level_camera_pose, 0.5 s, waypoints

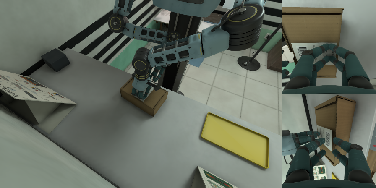R 57 547 487, -48 57 -66, 34 82 46, 18, tips 18 -17 131, 19 17 131, -19 17 131, -19 -17 131. L -2 563 385, -2 100 -4, -59 -4 -81, 0, tips 19 6 131, 19 -5 131, -19 -4 130, -19 7 130. Base. Camera 653, -1 82 57, 100 1 0
R514637372452557434534582546018t500500500i500500500m500500500r500500500 L500641346498600496441496419000t500500500i500500500m500500500r500500500 B500500500

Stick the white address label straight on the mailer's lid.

R514637372452558434534582546018m500499500 L500642346499600497441497419000t500491496i500514493m500512494r500487494
